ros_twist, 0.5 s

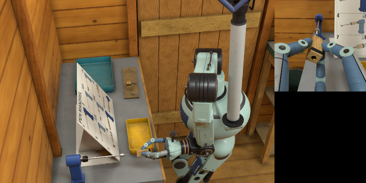R 309 297 119, 100 2 1, 3 -87 -50, 12, tips 0 -26 147, 6 5 145, -6 5 145. Base. Camera 408 1253 1219, -6 -77 -63, -99 11 -3

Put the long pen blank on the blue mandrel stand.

twist: {linear: {x: 0.025, y: 0.003, z: 0.002}, angular: {x: 0.00, y: 0.00, z: 0.00}}
gripper: {position: 0.001}
thumb: {thumb_x: 0.000, thumb_y: 0.000, thumb_z: 0.000}
index: {index_x: 0.000, index_y: 0.000, index_z: 0.000}
middle: {middle_x: 0.000, middle_y: 0.000, middle_z: 0.000}
cmd_vel: {linear: {x: 0.000, y: 0.000}, angular: {z: 0.000}}
